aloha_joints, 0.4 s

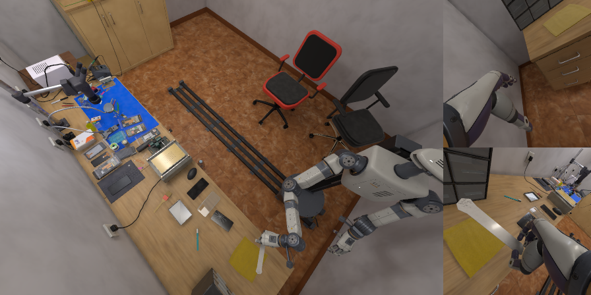R joints 48 27 -27 76 2 -100 85, 683 -378 148, 18 4 -98, 27 -96 1, 13, tips 17 27 107, 17 66 108, 7 44 68, -10 41 60, -21 40 54. L joints 25 -5 -43 120 -13 -114 36, 452 -16 158, 0 0 -100, -100 0 0, 96, tips 15 12 123, 21 -106 124, 4 -106 125, -13 -107 122, -28 -104 102. Torso joints 671. Base. Camera 759 -714 1275, -39 -15 -91, -51 86 7
[0.433, -0.094, -0.752, 2.100, -0.234, -1.995, 0.635, 1.00, 0.015, 0.012, 0.123, 0.021, -0.106, 0.124, 0.004, -0.106, 0.125, -0.013, -0.107, 0.122, -0.028, -0.104, 0.102, 0.846, 0.465, -0.463, 1.332, 0.032, -1.752, 1.476, 0.13, 0.017, 0.027, 0.107, 0.017, 0.066, 0.108, 0.007, 0.044, 0.068, -0.010, 0.041, 0.060, -0.021, 0.040, 0.054, 0.671, 0.000, 0.000, 0.000]

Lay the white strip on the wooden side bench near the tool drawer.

[0.434, -0.096, -0.755, 2.098, -0.236, -1.997, 0.636, 1.00, 0.015, 0.012, 0.123, 0.021, -0.106, 0.124, 0.004, -0.106, 0.125, -0.013, -0.107, 0.122, -0.028, -0.104, 0.102, 0.845, 0.466, -0.461, 1.333, 0.034, -1.751, 1.475, 0.00, 0.018, 0.031, 0.105, 0.018, 0.061, 0.106, 0.007, 0.044, 0.068, -0.010, 0.041, 0.060, -0.021, 0.040, 0.054, 0.671, 0.021, 0.074, 0.013]
